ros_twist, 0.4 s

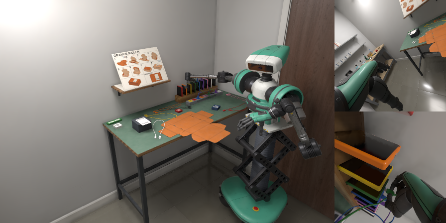R 188 -884 1030, -87 -31 -38, 37 -92 -9, 2, tips 18 35 106, 18 58 108, 6 45 63, -10 43 56, -22 42 51. L 370 341 1129, 24 -13 -96, -84 46 -27, 96, tips 15 12 123, 21 -106 124, 4 -106 125, -13 -107 122, -28 -104 102. Base. Camera 1075 1281 1763, -24 -88 -42, -96 28 -4

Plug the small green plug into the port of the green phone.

right_twist: {linear: {x: -0.001, y: 0.000, z: -0.008}, angular: {x: 0.00, y: 0.00, z: 0.00}}
right_gripper: {position: 0.000}
right_thumb: {thumb_x: 0.000, thumb_y: 0.000, thumb_z: 0.000}
right_index: {index_x: 0.000, index_y: 0.000, index_z: 0.000}
right_middle: {middle_x: 0.000, middle_y: 0.000, middle_z: 0.000}
right_ring: {ring_x: 0.000, ring_y: 0.000, ring_z: 0.000}
right_little: {little_x: 0.000, little_y: 0.000, little_z: 0.000}
left_twist: {linear: {x: 0.000, y: 0.000, z: 0.000}, angular: {x: 0.00, y: 0.00, z: 0.00}}
left_gripper: {position: 0.096}
left_thumb: {thumb_x: 0.000, thumb_y: 0.000, thumb_z: 0.000}
left_index: {index_x: 0.000, index_y: 0.000, index_z: 0.000}
left_middle: {middle_x: 0.000, middle_y: 0.000, middle_z: 0.000}
left_ring: {ring_x: 0.000, ring_y: 0.000, ring_z: 0.000}
left_little: {little_x: 0.000, little_y: 0.000, little_z: 0.000}
cmd_vel: {linear: {x: 0.000, y: 0.000}, angular: {z: 0.000}}
